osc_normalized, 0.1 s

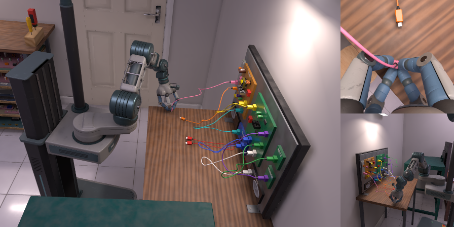R 372 432 30, 33 -20 -92, -91 -31 -26, 13, tips 0 -20 158, 13 0 154, 0 12 158, -13 0 158. Base. Camera 528 -918 1068, -9 78 -62, 98 18 9

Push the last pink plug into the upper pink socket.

[0.017, -0.003, -0.003, -0.100, -0.111, -0.002, 1.00, 0.000, 0.000, 0.000, 0.000, 0.000, 0.000, 0.000, 0.000, 0.000, 0.000, 0.000, 0.000, 0.000, 0.000, 0.000]
